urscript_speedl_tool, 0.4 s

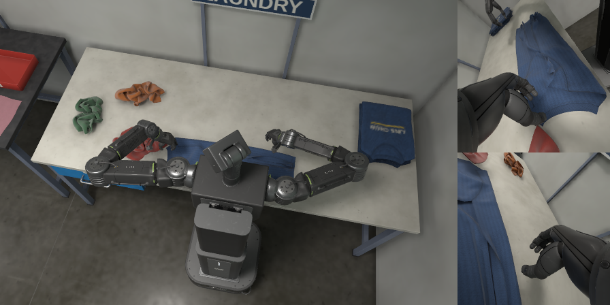R 241 1516 823, -1 100 0, -49 0 87, 35, tips 12 16 104, 18 63 105, 3 63 105, -10 64 102, -23 65 92. L -271 1534 797, -18 98 -3, -97 -18 -16, 35, tips 13 -15 105, 18 -63 105, 3 -63 105, -10 -63 102, -24 -65 92. Base. Camera 2467, 2 89 45, 100 -2 0

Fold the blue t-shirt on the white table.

speedl(in_tool([0.009, 0.002, -0.003, 0.00, -0.01, 0.00]), a=5) # right
rq_move(147) # right
set_thumb([0.000, 0.000, 0.000]) # right
set_index([0.000, 0.000, 0.000]) # right
set_middle([0.000, 0.000, 0.000]) # right
set_ring([0.000, 0.000, 0.000]) # right
set_little([0.000, 0.000, 0.000]) # right
speedl(in_tool([0.002, 0.008, 0.002, 0.01, 0.00, 0.00]), a=5) # left
rq_move(144) # left
set_thumb([0.000, 0.000, 0.000]) # left
set_index([0.000, 0.000, 0.000]) # left
set_middle([0.000, 0.000, 0.000]) # left
set_ring([0.000, 0.000, 0.000]) # left
set_little([0.000, 0.000, 0.000]) # left
set_base([-0.096, 0.210, 0.000])
